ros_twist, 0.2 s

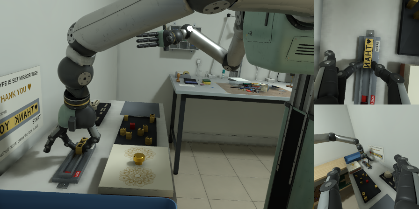R 454 -292 1124, 47 88 -7, 87 -47 -12, 126, tips 0 -75 145, 23 74 147, 0 74 147, -23 74 147. L 652 175 838, 7 -33 -94, -100 0 -8, 13, tips 0 18 144, 23 -84 143, 0 -13 146, -23 -78 145. Base. Camera 475 818 1152, -5 -96 -27, -100 3 7

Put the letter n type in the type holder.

right_twist: {linear: {x: 0.000, y: 0.000, z: 0.000}, angular: {x: 0.00, y: 0.00, z: 0.00}}
right_gripper: {position: 0.126}
right_thumb: {thumb_x: 0.000, thumb_y: 0.000, thumb_z: 0.000}
right_index: {index_x: 0.000, index_y: 0.000, index_z: 0.000}
right_middle: {middle_x: 0.000, middle_y: 0.000, middle_z: 0.000}
right_ring: {ring_x: 0.000, ring_y: 0.000, ring_z: 0.000}
left_twist: {linear: {x: 0.000, y: -0.004, z: -0.002}, angular: {x: 0.00, y: 0.00, z: 0.00}}
left_gripper: {position: 0.000}
left_thumb: {thumb_x: 0.000, thumb_y: 0.006, thumb_z: 0.003}
left_index: {index_x: 0.000, index_y: 0.007, index_z: 0.006}
left_middle: {middle_x: 0.000, middle_y: -0.015, middle_z: 0.009}
left_ring: {ring_x: 0.000, ring_y: 0.000, ring_z: 0.000}
cmd_vel: {linear: {x: 0.000, y: 0.000}, angular: {z: 0.00}}
